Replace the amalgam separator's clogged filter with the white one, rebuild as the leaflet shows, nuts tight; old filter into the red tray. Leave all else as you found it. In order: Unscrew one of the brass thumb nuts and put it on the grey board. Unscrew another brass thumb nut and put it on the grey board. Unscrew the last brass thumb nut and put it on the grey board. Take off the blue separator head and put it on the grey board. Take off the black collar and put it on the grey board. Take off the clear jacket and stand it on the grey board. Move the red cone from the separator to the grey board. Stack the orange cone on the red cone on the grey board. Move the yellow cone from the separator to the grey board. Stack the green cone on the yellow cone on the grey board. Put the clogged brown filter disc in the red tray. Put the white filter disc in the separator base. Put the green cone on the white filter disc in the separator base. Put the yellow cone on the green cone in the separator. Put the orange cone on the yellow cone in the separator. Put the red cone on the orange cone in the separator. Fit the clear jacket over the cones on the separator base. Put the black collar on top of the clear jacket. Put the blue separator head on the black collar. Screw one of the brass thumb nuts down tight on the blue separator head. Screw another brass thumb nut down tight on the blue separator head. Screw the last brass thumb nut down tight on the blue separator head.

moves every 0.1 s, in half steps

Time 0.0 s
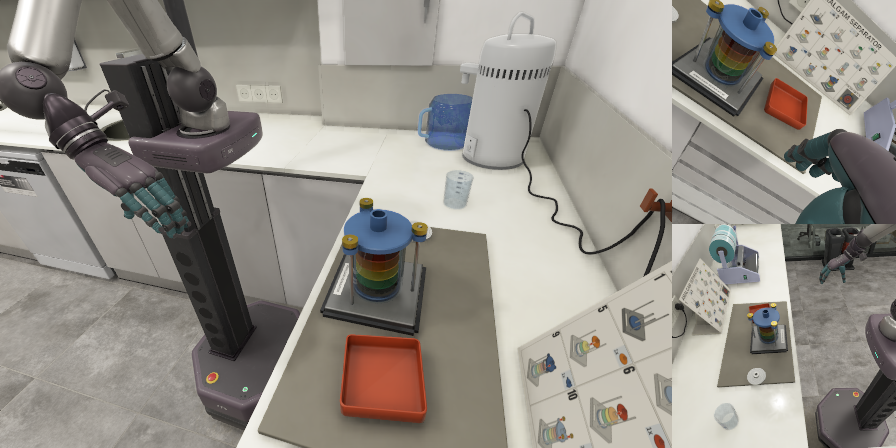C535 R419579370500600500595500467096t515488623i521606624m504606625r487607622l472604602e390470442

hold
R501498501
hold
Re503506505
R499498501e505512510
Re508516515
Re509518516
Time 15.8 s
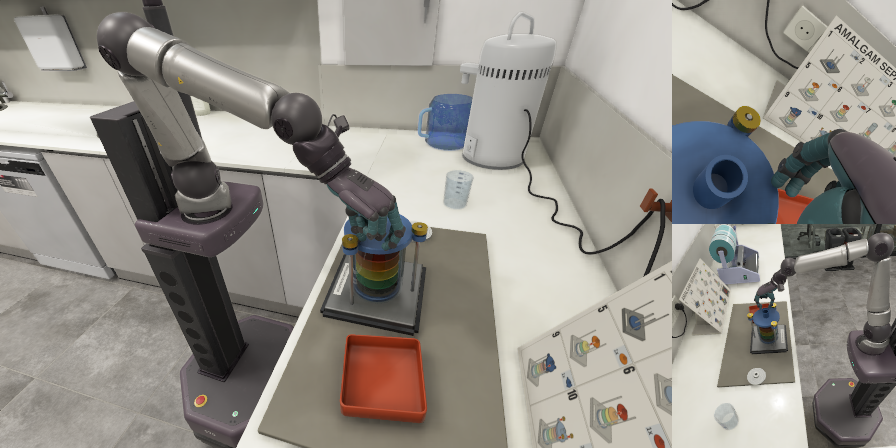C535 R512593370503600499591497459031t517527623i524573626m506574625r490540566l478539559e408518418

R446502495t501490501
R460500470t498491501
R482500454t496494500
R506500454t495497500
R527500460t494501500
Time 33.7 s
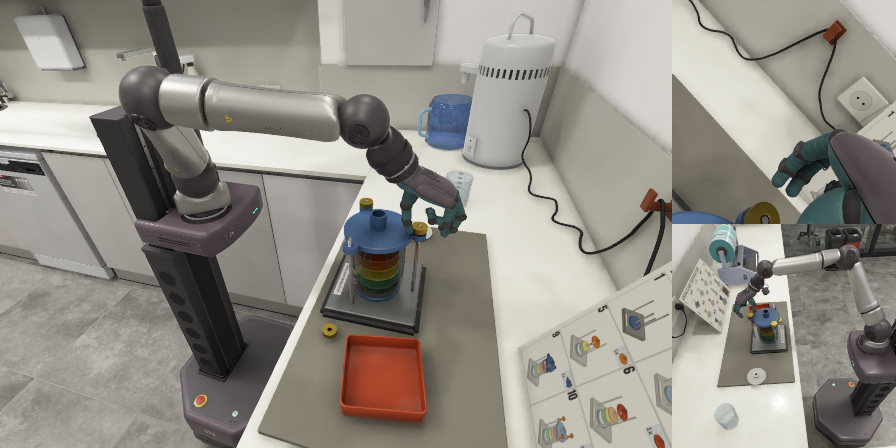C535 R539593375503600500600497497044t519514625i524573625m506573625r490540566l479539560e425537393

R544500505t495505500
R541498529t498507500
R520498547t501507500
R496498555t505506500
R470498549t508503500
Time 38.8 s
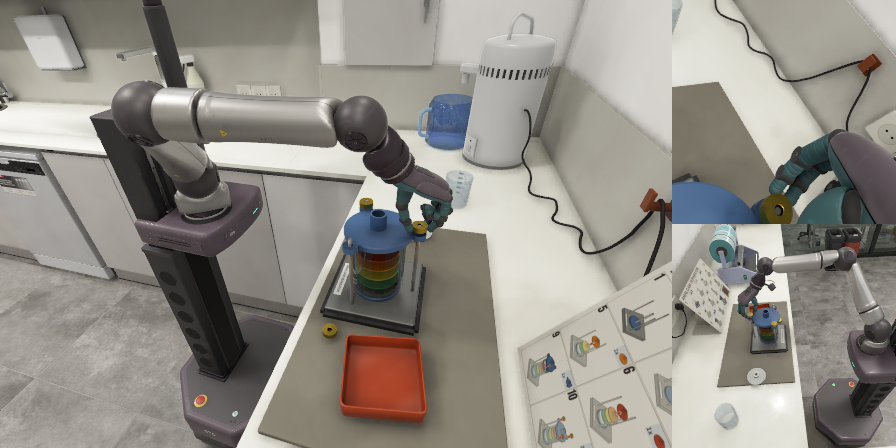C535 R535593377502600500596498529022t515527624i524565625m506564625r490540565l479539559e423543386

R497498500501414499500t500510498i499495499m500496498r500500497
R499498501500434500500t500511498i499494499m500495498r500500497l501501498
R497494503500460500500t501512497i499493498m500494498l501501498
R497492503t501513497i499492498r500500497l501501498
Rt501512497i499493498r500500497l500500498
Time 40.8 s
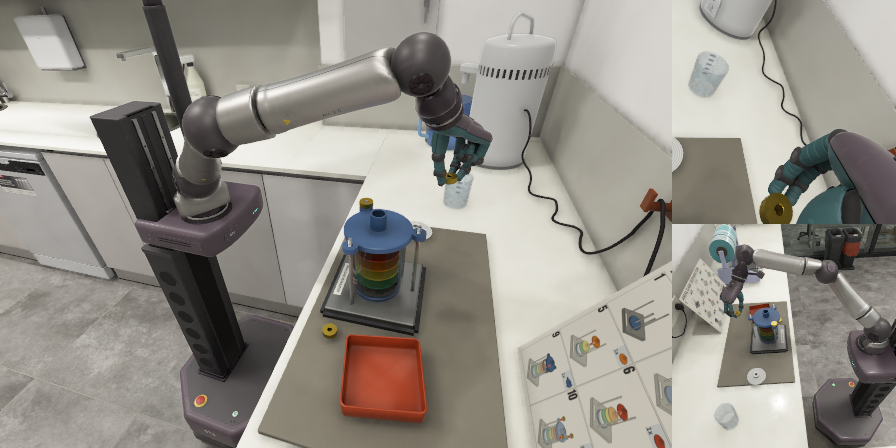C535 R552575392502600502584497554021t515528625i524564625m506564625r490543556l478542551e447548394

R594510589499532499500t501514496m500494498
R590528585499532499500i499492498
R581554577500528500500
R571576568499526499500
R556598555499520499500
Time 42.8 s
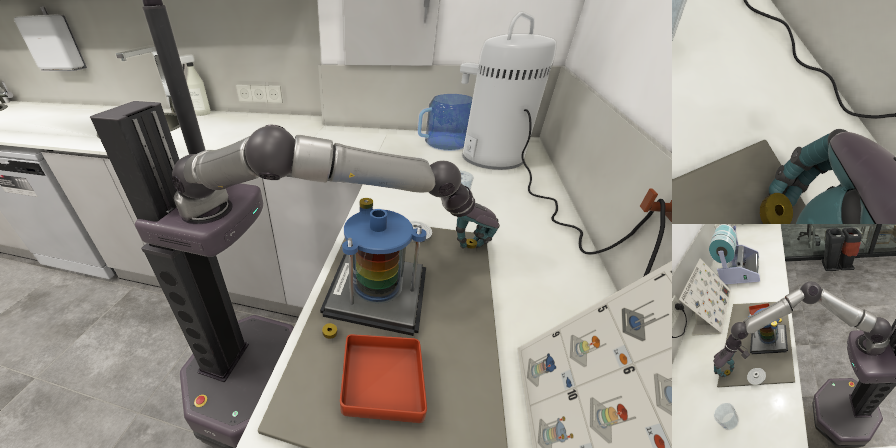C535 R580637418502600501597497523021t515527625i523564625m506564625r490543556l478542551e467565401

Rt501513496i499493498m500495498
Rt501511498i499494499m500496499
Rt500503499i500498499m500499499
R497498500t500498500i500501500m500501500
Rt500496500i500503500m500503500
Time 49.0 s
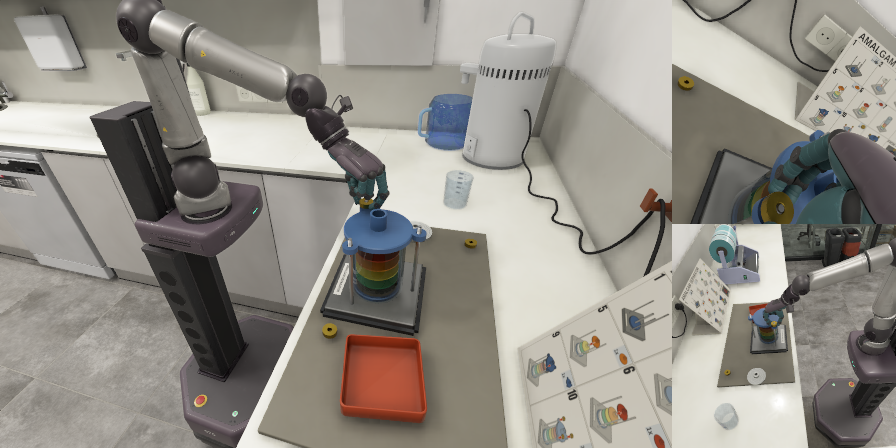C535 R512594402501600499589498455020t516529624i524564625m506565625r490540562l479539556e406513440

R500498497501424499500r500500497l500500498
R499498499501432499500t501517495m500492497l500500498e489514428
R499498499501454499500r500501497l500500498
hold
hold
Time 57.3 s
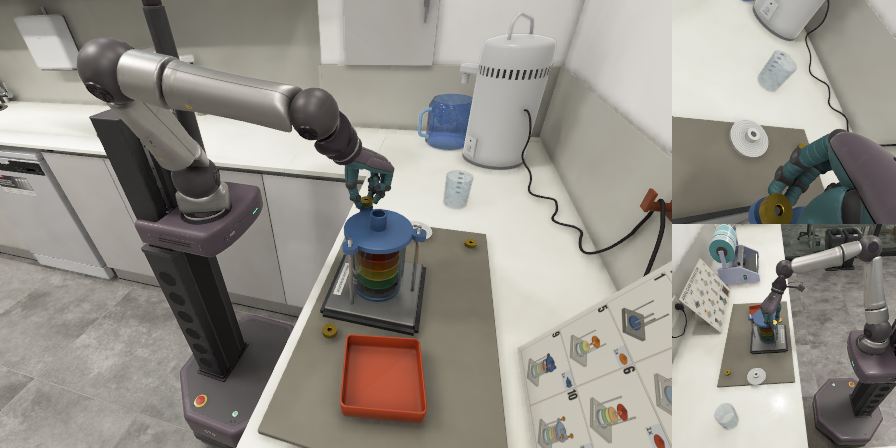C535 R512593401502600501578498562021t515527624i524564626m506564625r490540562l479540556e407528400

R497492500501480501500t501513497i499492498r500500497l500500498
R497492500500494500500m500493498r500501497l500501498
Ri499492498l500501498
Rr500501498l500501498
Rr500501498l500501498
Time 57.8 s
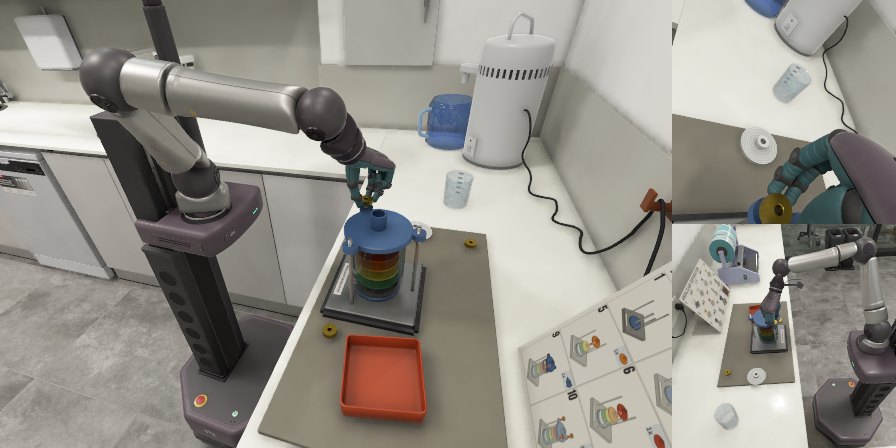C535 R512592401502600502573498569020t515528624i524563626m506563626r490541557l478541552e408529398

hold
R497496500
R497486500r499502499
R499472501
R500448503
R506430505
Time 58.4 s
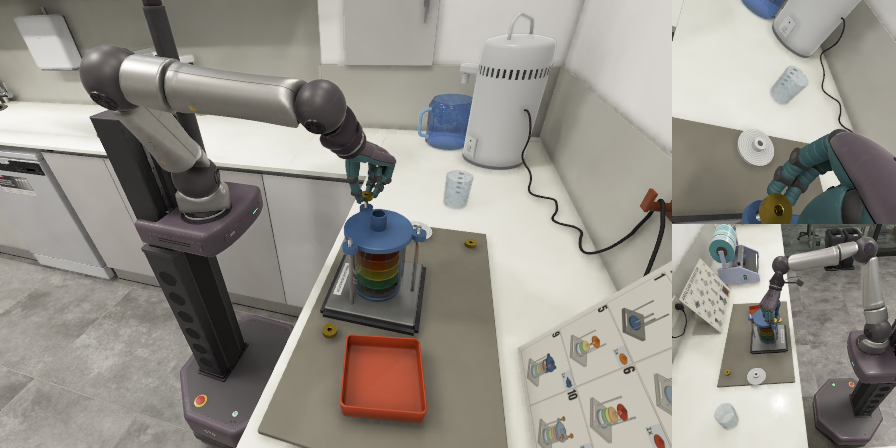C535 R512588401502600502573498569020t515527624i524563626m506563625r490543556l478542551e408529399

R535422518500504500500
R567430533500506500500
R599454548500510500500
R614482556500512500500
R620508558500512500500
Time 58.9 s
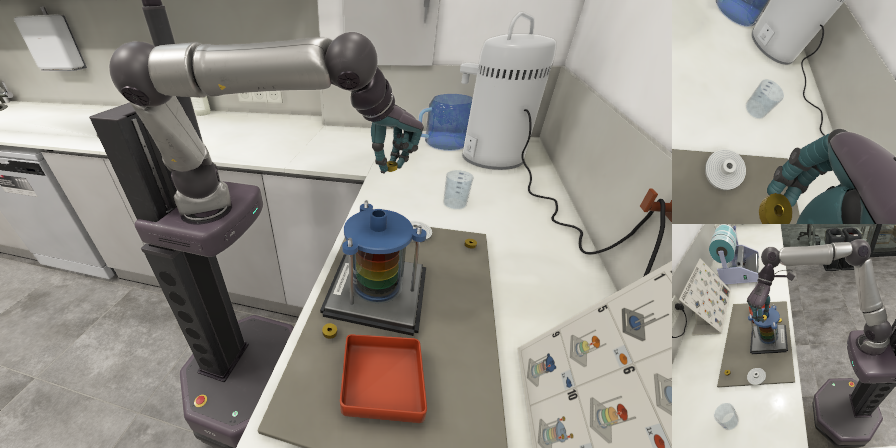C535 R527576408501600502576498565020t515527624i524563626m506563625r490543556l478542551e421529402

R618524557500512500500
R612544554500512497500
R608562550500510497500
R595584544500510497500
R582598538499508499500
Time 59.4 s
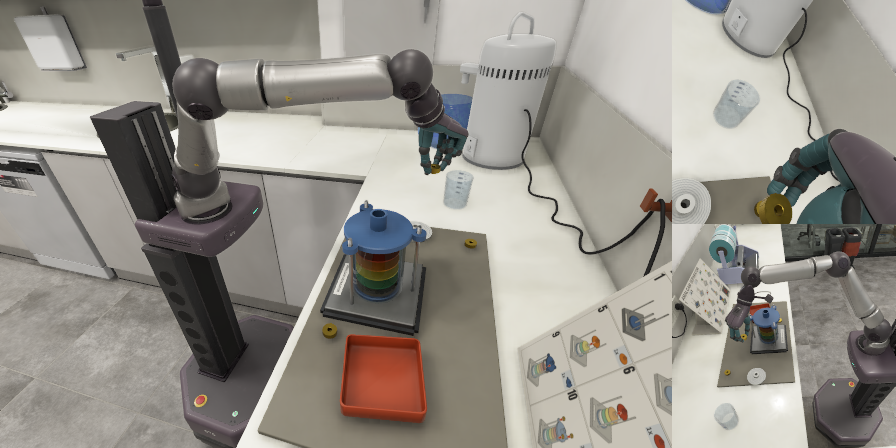C535 R552586420502600502581498558020t515527624i524563626m506563625r490543556l478542551e443537404

R564614530499508499500e562550494
R548622524e553550488
R534632516
R522634511501502499500
R512632505
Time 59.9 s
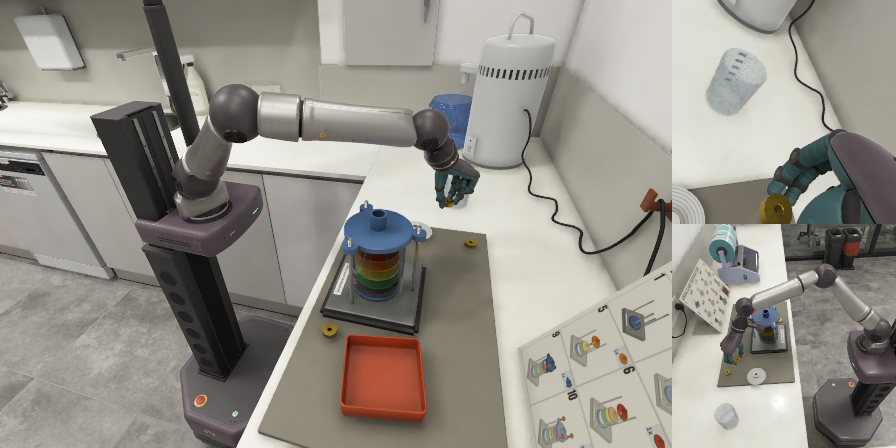C535 R564613425501600501583498556020t515527624i524563626m506563625r490543556l478542551e455547402

R503622503
R499602501
R497578500499500499500
R497552500
R497536500
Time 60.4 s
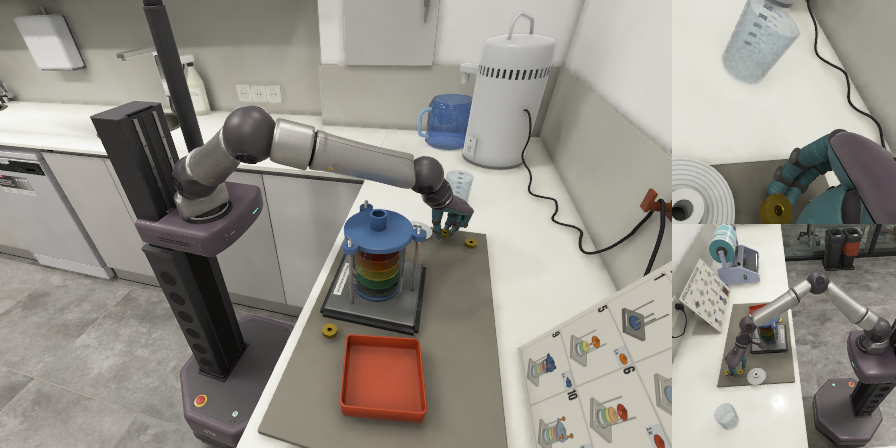C535 R565635425502600501583498555020t515527624i524563626m506563625r490543556l478542551e459555399

R497520500
hold
hold
R497500500t501511497i498494498m500495498
R497498500t500504499i499498499m500498499
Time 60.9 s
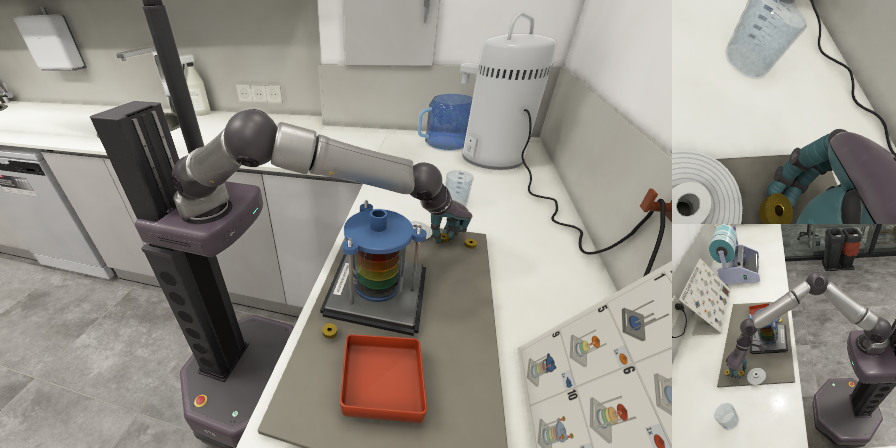C535 R565637425502600501583497555021t515527624i524563625m507563625r490543556l478542551e459556398

Rt500499500i500501500m500501500
R497494500t500497500i501503500m500503500
R497476500t500495500i500505500m500505500
R499452499t500489500i500514500m500513500r500499502l500500502
R499418499t500493500i499511500m500511500r500498506l500500503
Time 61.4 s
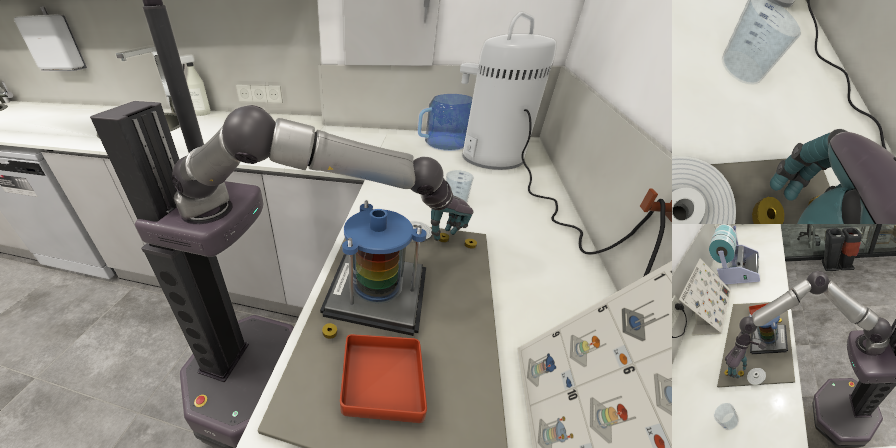C535 R565632425502600501583498555039t515519624i524573626m507573626r490542557l478542552e459555399

R497392500i500506500m500506500r500499504l500499503
R497374500i500501500r501497504l501498506
R496366499500502500500r501498504l501498504
R493362496500504500500
R487362491500508500500r500500502l500500502e476460524
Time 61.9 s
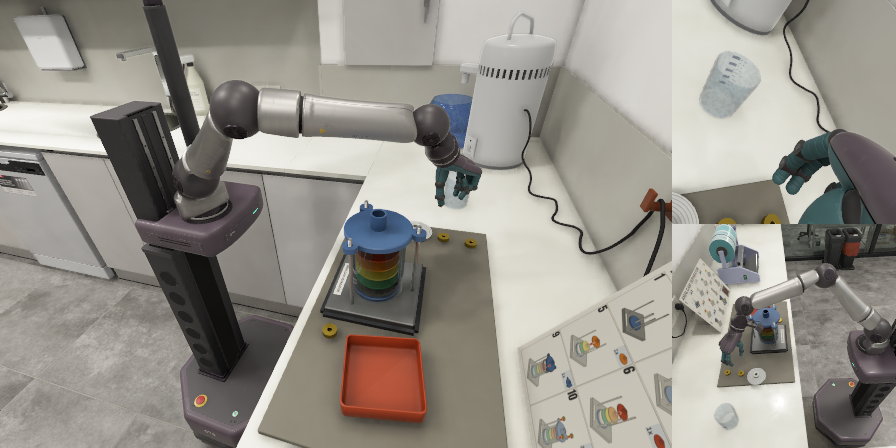C535 R564605425502600501584497554044t515517624i524577626m507576626r491539564l479539558e454545404

R479362484500514500500r499500502e470458522
R470366476500520500500
R460374467500528500500r500501501
R451384459500536500500r500501501
R443404449500542500500
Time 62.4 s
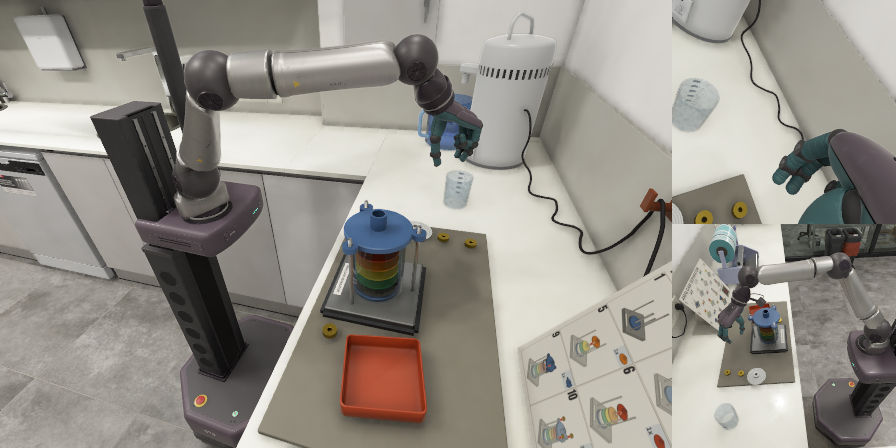C535 R558579420503600501592497539044t515517624i524577626m507576626r490540566l478540560e444534409

R439426448501546501500
R436448446501548501500
R436464446500548500500
R436478446500548500500
R436488446500546500500
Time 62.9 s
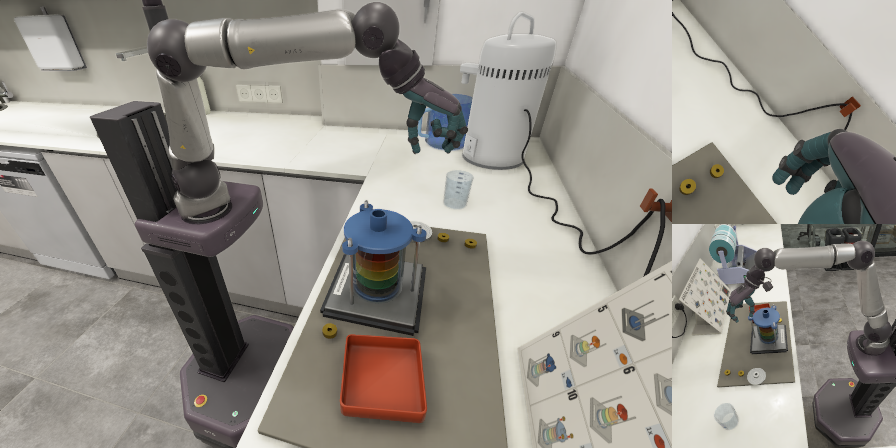C535 R545568408503600500600497504044t515517624i524577626m507576626r490540566l478540560e429522418

R436494446500546500500
R437498444499546501500
R436502446499548501500
R437506447499548501500
R437508447500548500500
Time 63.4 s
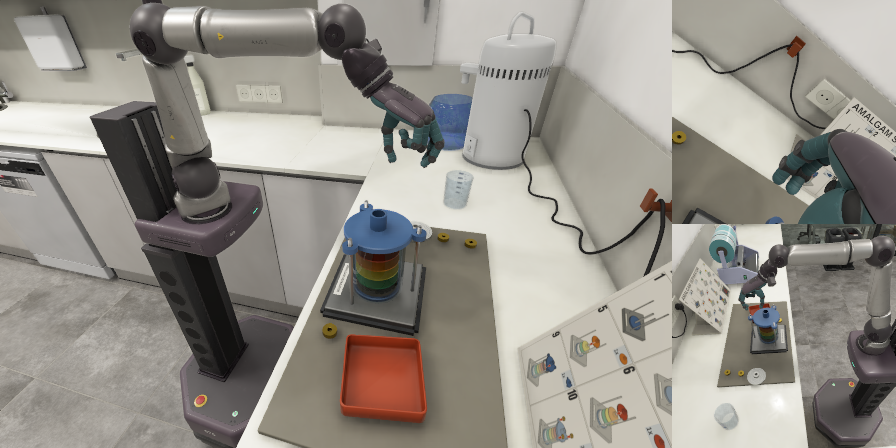C535 R530568395502600499594498465044t515517624i524577626m507576626r490540566l478540560e418516428

R436512446500546500500
R436522446500546500500
R439536448500546500500
R452564460499536501500
R467586474499524501500
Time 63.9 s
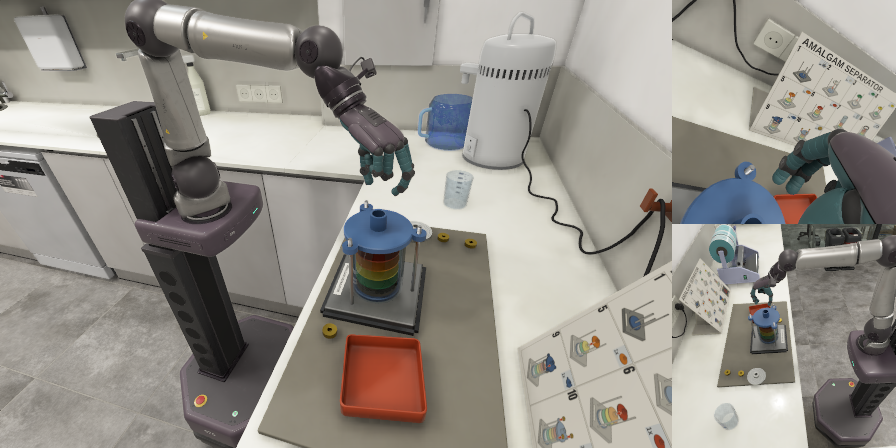C535 R518576384502600499578498437044t515517624i524577626m507576626r490540566l478540560e413514435

R484588488
R493574496
R497552500
R497536500
R497518500
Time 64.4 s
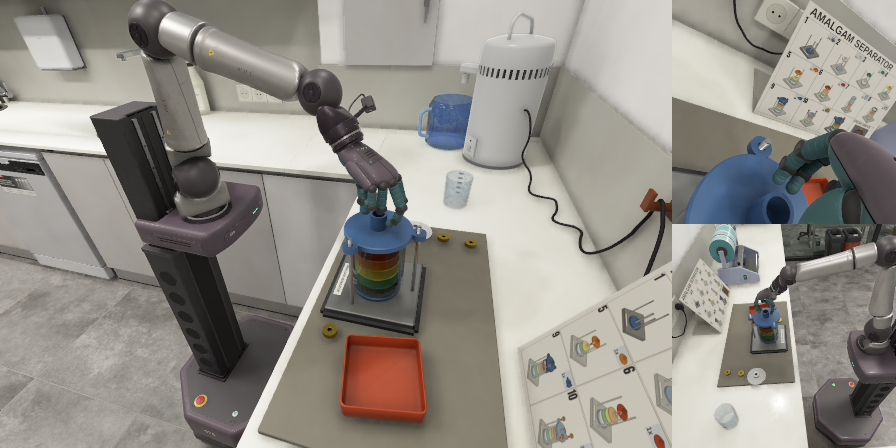C535 R517590383501600498576498435044t515517624i524577626m507576626r490540566l478540560e415514434

hold
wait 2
R496498502t500505500i500494500m500494500
hold
R497498503t500505500i500494500m500494500
Rt500504500i500494500m500494500
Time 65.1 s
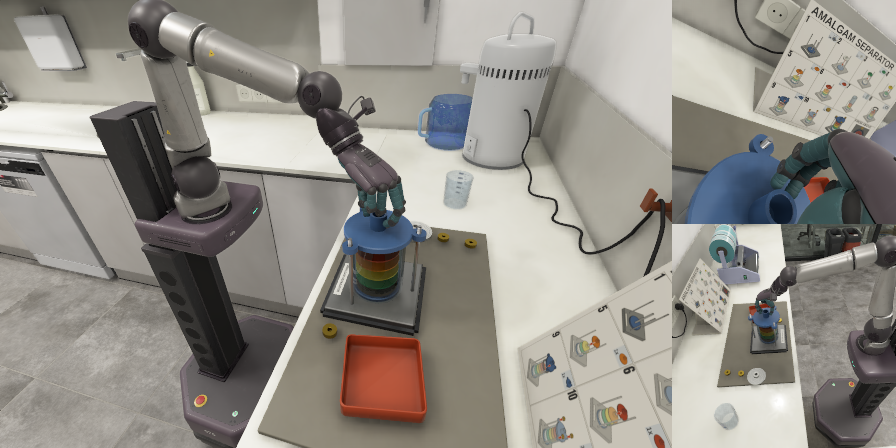C535 R517590383501600498576498435034t515521624i524571626m507570626r490540566l478540560e415514434

Rt500504500i500494500m500494500
Rt500504500i500494500m500494500
Rt500499500m500499500
Rt501508499i499496499m500496498r500500499l501500499
Rt501516496i498493497m499492496r500500497l501500497
Rt502519495i498492497m499491496
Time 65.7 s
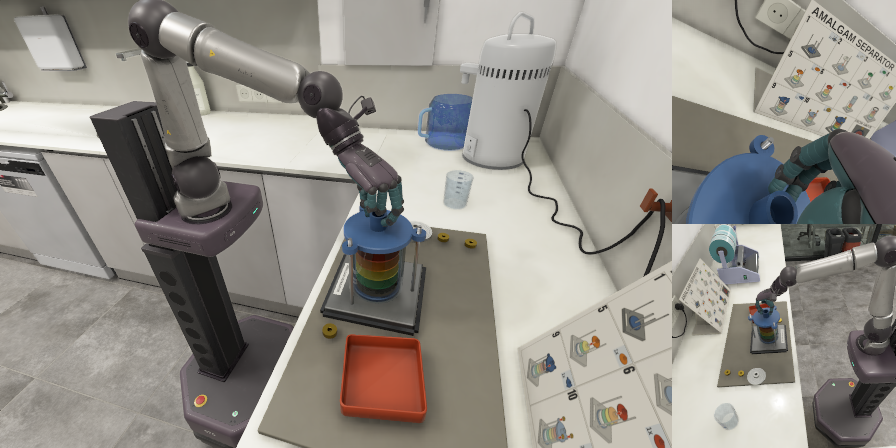C535 R517591383501600498576498435025t515525624i524565625m506565625r490540564l479540558e415514434

Rt502515496i499493498m500493497r500500497l501500497
R497494500m500492497r500500497l501500498
R497482500t502517496i499491498m500491497l500500498
R497468500r500500497l500500498
R497446500t502517495l500500498
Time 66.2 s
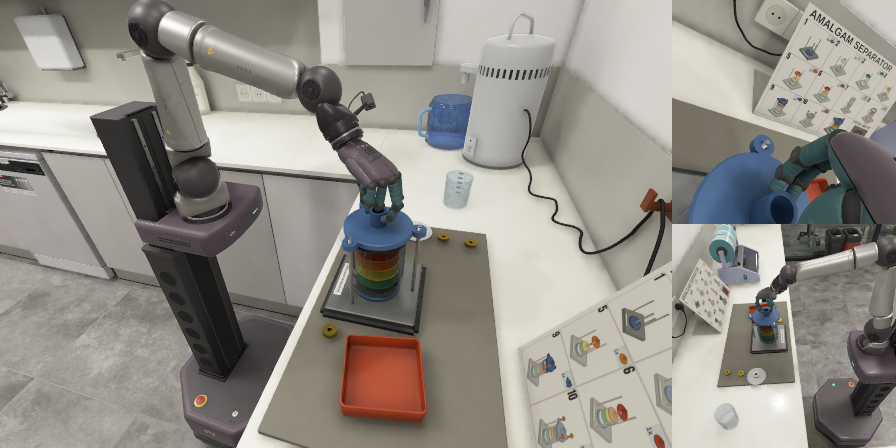C535 R517588383501600498576498435025t515525624i524565626m506565625r490540561l479540555e415514435

R497426503r500501497l500501498
R498402514500504500500t502519495i498490497m499490496l500501498
R497390530500508500500t502520494r500501498l500501498
R502398561500514500500r500501498
R502418591500520500500m500490496l500501499
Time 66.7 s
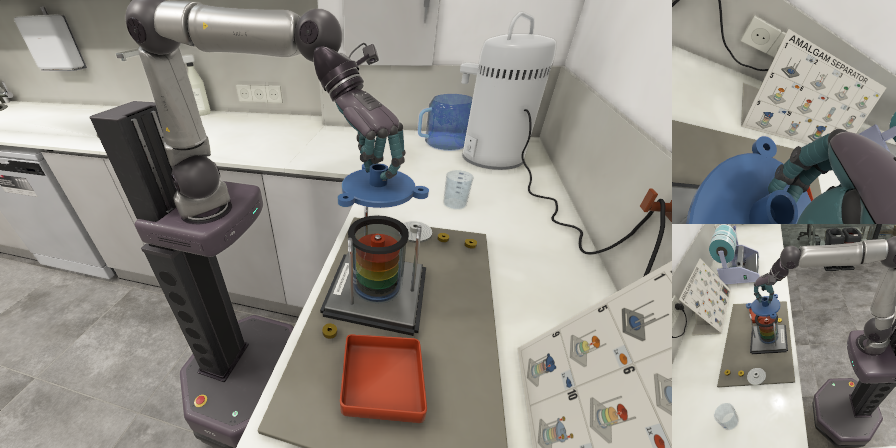C535 R517567390501600498572498431024t515526624i524565626m505565625r490541557l478541551e412513439

R505448614500524500500
R505474627500528500500r499502499
R504510624500528500500
R504544616500526500500
R501578595500522500500
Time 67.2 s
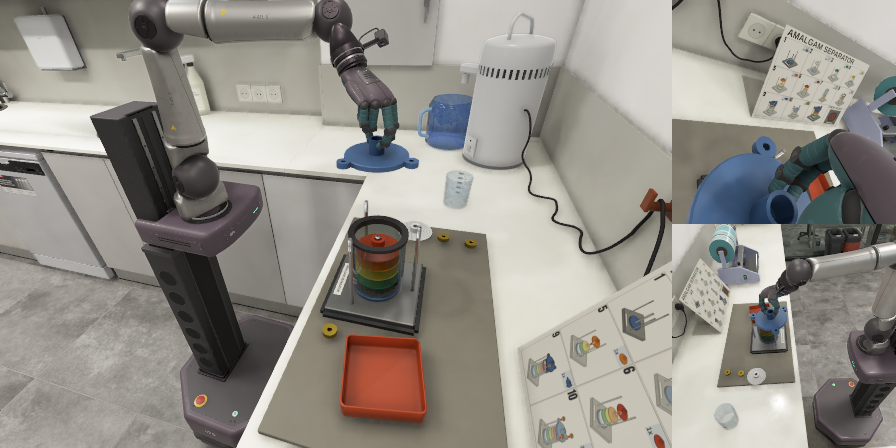C535 R518567416501600498557497418024t515526624i524565626m506565625r490543556l478542551e411513444

R502600576500518500500e523504486
R500616554500512500500e531506480
R501624538501508499500
R498630523501506499500
R498630517
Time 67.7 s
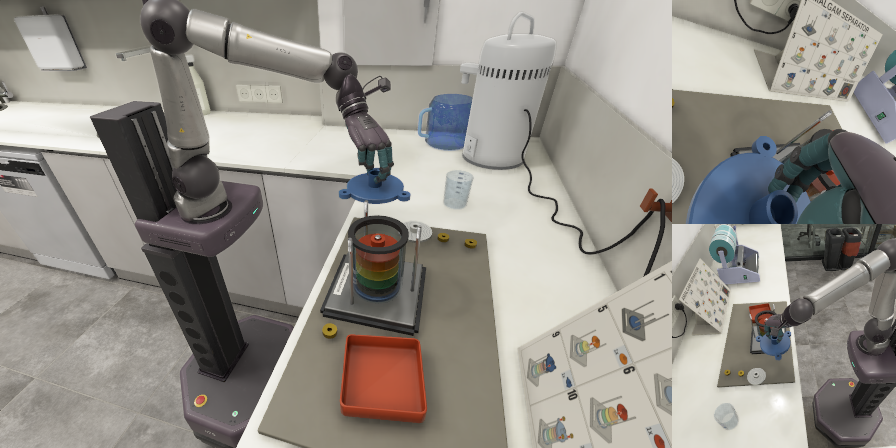C535 R519594426501600497550497413024t515526624i524565626m506565625r490543556l478542551e418514441

R496632510
R498630506
R496626502t500519494i498489496
R496616499e568526475
R496594499500502500500e558524477
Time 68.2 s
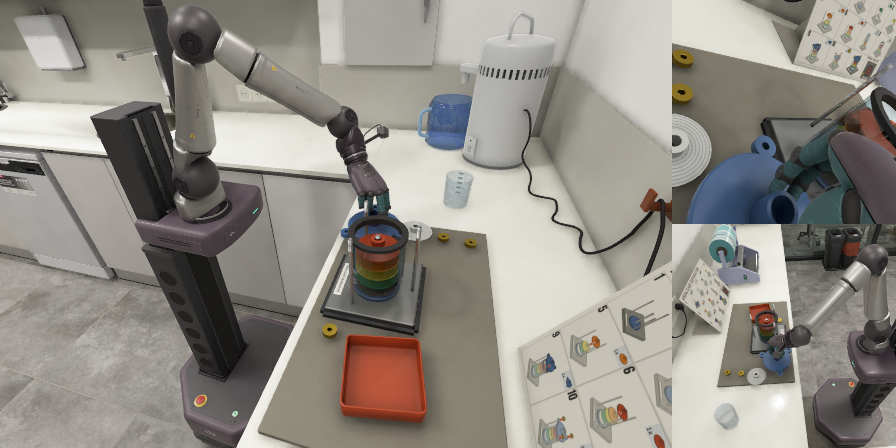C535 R519622428501600497549497413024t514525624i524564625m506565625r490543556l478542551e431518436

R497570500
R497546500
R496532499
R496516499
hold
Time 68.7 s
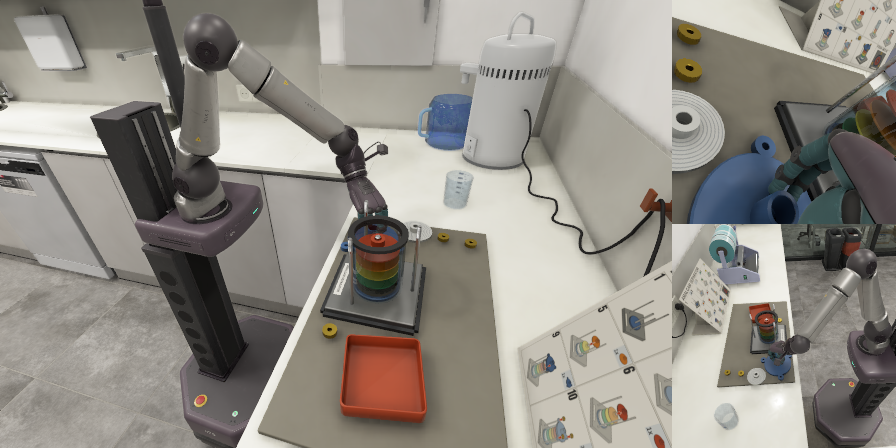C535 R519631428501600497549497413024t514525624i524564625m506565625r490543556l478542551e439521434

hold
Rt502515496i499493498m500493497
R499498499t500505499i500497499m500497499
Rt500499500i500501500m500501500
R499494499t500499500
R497476500
R497452500
R497418497
R496392496t500502500i500501500m500501500
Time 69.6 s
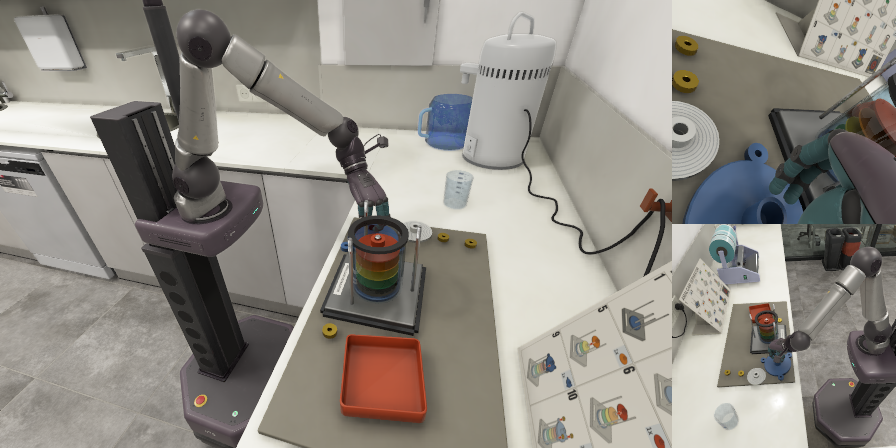C535 R519624428501600498549497413027t514524624i524566625m506566625r490543556l478542551e434519435

R495372490500498500500i500502500r500499502l500500503
R494364489500496500500t501501500r500498506l501498505
R492362479500494500500r500499504l501497504
R488364471500492500500m501501500r500499506l501498504
R483372456500488500500r500499505l500499504
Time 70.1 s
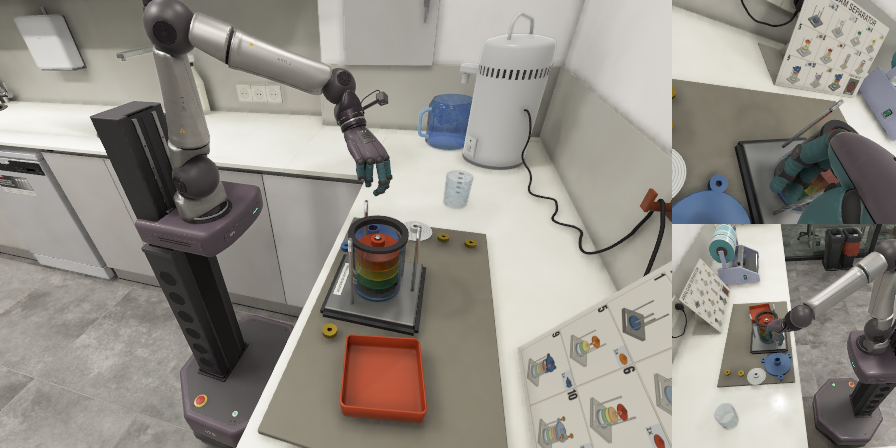C535 R518595424501600497551497414028t515525624i524568625m506568625r490541561l478539556e417514441

R475384438500482500500l500500503
R467414411500476500500
R461448390500470500500r500500501
R456492378500468500500
R458528379500468500500
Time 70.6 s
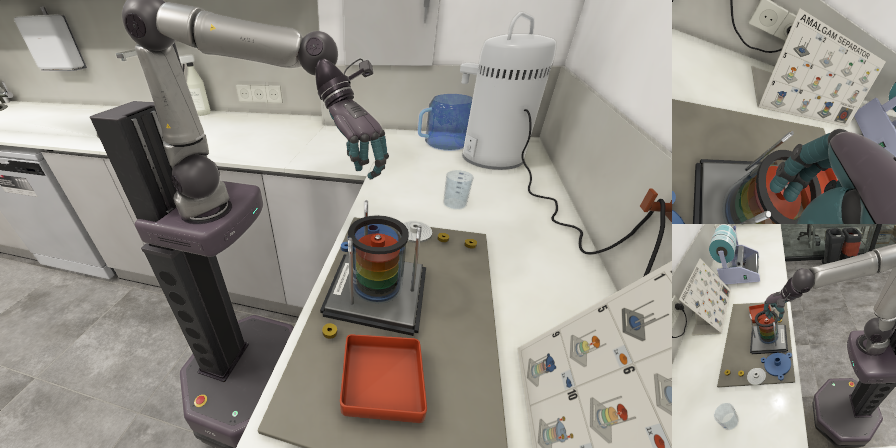C535 R512579406502600498566498425028t515525624i524568625m507569625r490540566l478539559e406512447

R466566403500474500500
R475590432499480499500
R485590465
R492576485
R496552496
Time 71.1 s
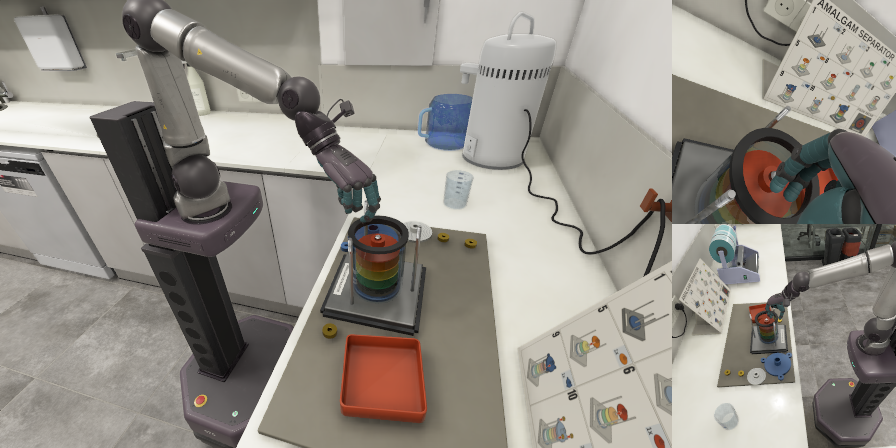C535 R507595391502600498576497435028t515525624i524568625m507569625r490540566l478539559e408512444

R497536500
R497518500500500500500
hold
R497502500
hold
hold
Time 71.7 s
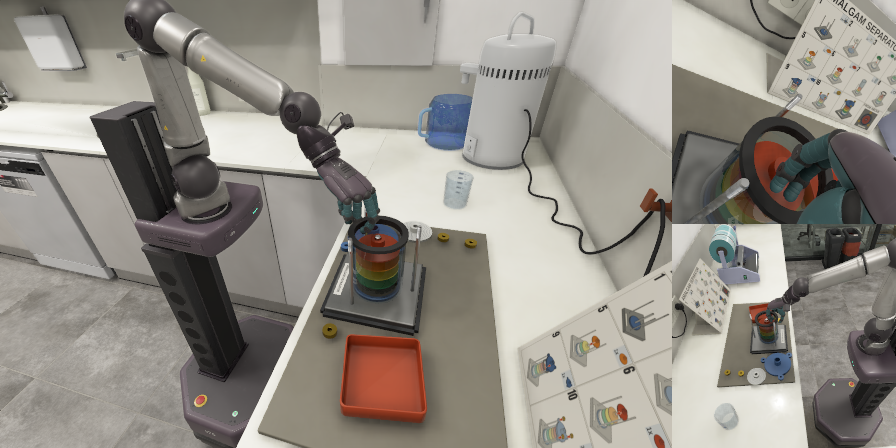C535 R507600391502600498576497435028t515525624i524568625m507569625r490540566l478539559e410513442

R497498500500498500500t500503501i500496501m500495500
hold
Rt500504500i500495500m500494500
Rt500506500i500493500m500494500
R497500500500502500500i500493500m500494500
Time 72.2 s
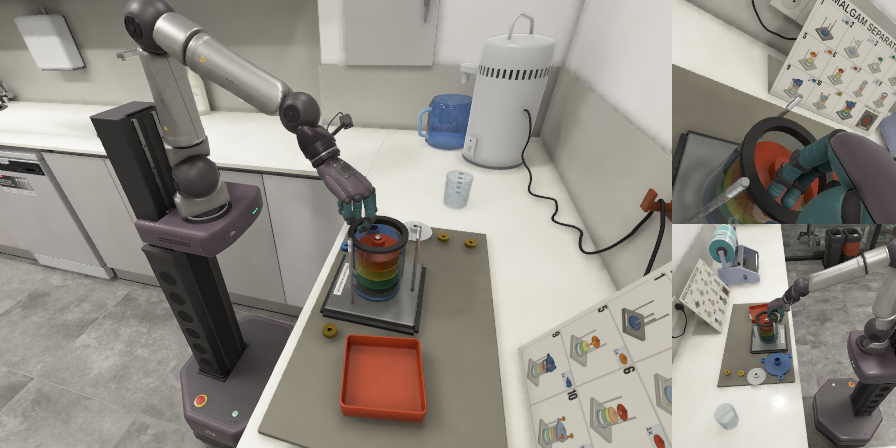C535 R507600391502600498576497435015t515531625i524560626m507560626r490540566l478539559e410513442

Rt500505500i500493500m500494500
Rt500505500i500492499m500494500
Rt500502499i499497499m500499499
Rt501509497i499495498m499497498r500500499
Rt502516495i498493497m499495497r500500497l501500497
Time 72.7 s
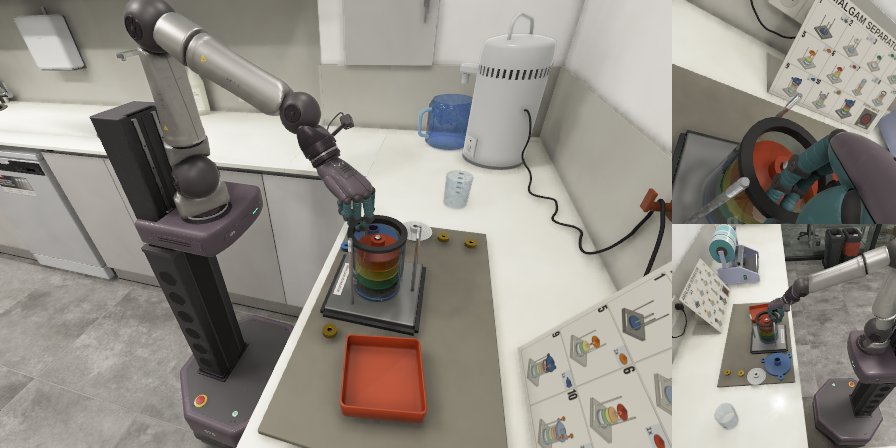C535 R507600391502600498576497435009t515532625i524556626m507557625r490540566l478539559e410513442

Rt502519493i498491496m499492496
Rt502518494r500500497
Ri498490496m500491496r500500497l501501498
Rl501501498
R499496499r500500497l501501498
R500492500l500500498
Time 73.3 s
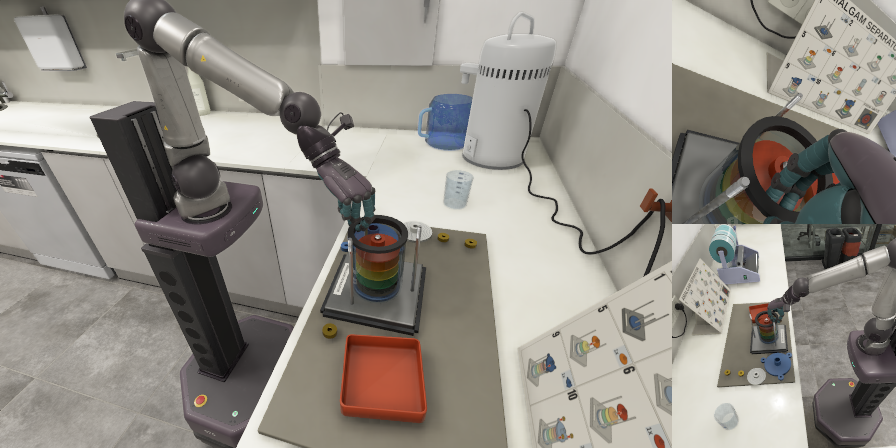C535 R507600391502600498576497435007t515534624i524556626m507557625r490540560l479540554e410513442

R499482501r500501497l500500498
R499468501
R497446500r500501498l500501498
R500424500
R514402496500506500500
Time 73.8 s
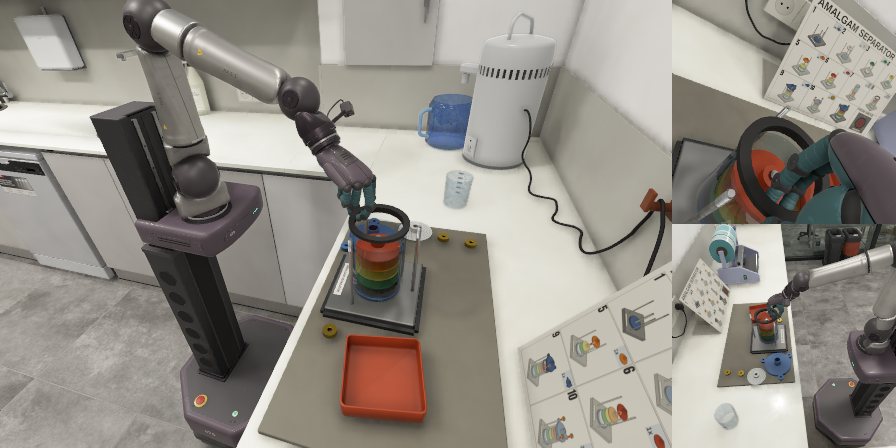C535 R507592391502600498576497435007t515534624i524556625m507557625r490541557l478541551e407512445

R535390494500514500500r500501499l500501499
R567402488500526500500e538506454
R593424483500538500500
R609454477500546500500
R618476476500548500500
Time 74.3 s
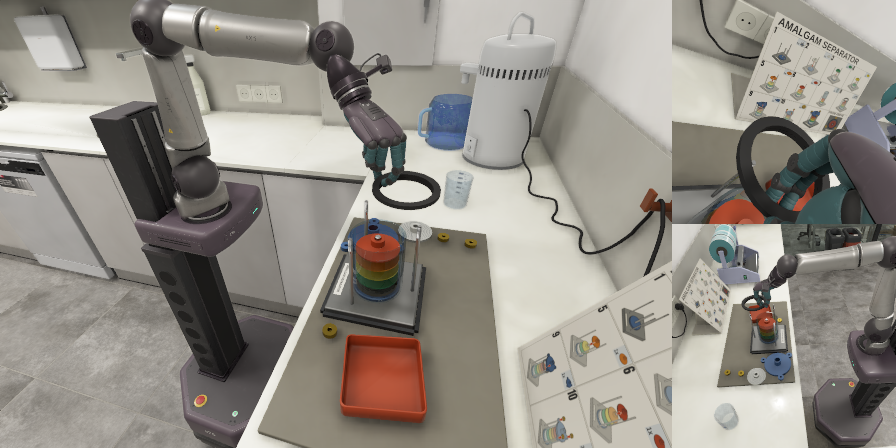C535 R522573389501600498561498420007t515534624i524556625m507557625r490542556l478542551e417514435

R619500477499548499500
R618520479499546499500
R608550481499544499500
R594578485499538499500
R576604487499532499500
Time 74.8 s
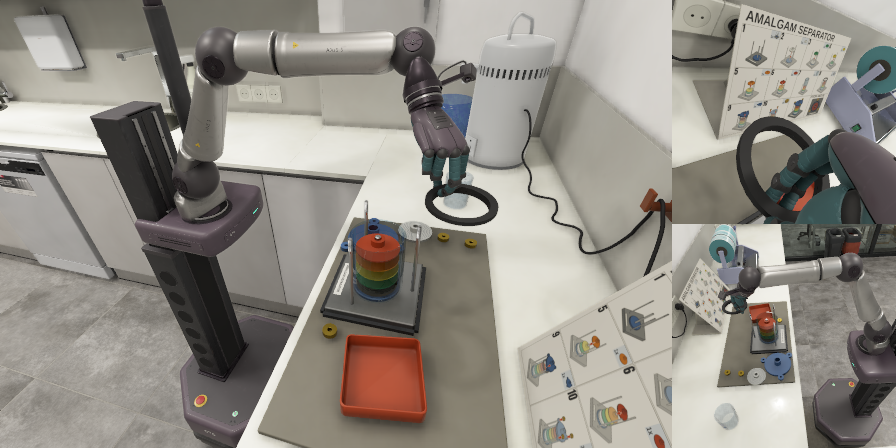C535 R547580384500600498530498405007t515534624i524556625m507557625r490542556l478542551e448528426

R556618491499524499500
R539628492499516499500e563556489
R527632494499510499500e549550487
R515634495500506500500e540544485
R508634497501504499500e536542489
